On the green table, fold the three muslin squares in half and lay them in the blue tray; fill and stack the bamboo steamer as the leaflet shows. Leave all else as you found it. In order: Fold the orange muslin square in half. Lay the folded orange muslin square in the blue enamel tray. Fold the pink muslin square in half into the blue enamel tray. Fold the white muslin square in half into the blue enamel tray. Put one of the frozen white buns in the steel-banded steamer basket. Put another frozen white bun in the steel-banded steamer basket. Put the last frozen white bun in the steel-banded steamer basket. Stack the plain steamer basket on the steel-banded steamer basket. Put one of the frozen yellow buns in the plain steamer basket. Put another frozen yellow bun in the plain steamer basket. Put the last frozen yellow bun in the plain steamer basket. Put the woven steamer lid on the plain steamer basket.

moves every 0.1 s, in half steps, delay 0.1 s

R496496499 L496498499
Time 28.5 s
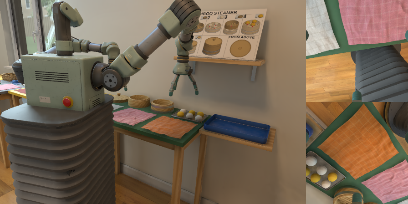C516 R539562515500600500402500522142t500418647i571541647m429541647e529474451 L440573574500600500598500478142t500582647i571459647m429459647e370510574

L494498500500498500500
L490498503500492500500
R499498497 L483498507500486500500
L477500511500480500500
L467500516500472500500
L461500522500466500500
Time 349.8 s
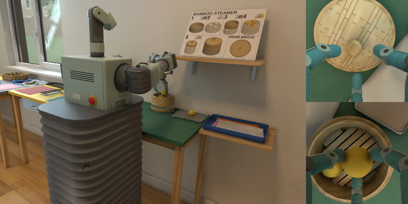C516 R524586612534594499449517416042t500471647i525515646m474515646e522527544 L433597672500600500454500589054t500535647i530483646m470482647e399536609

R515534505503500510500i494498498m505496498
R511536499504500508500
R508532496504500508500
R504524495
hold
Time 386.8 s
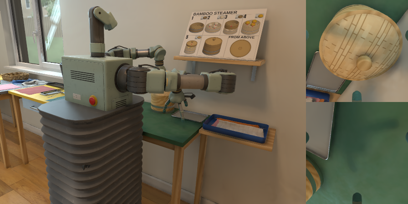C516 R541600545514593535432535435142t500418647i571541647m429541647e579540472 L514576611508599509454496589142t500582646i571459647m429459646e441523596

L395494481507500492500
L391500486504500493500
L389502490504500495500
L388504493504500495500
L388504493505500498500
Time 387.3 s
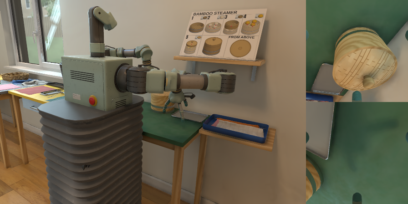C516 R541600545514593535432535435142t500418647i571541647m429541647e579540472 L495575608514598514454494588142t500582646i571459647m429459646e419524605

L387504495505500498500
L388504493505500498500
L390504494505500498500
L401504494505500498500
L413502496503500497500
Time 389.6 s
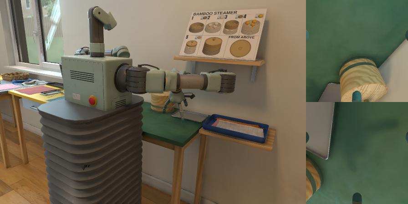C516 R541600545514593535432535435142t500418647i571541647m429541647e579540472 L463577607517597519453491588142t500582646i571459647m429459646e384527607

hold
hold
hold
hold
hold
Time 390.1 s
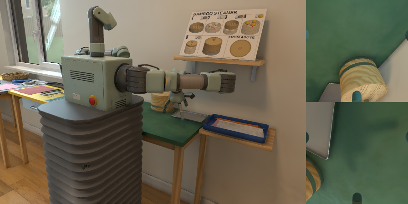C516 R541600545514593535432535435142t500418647i571541647m429541647e579540472 L463577607517597519453491588142t500582646i571459647m429459646e384527607

done
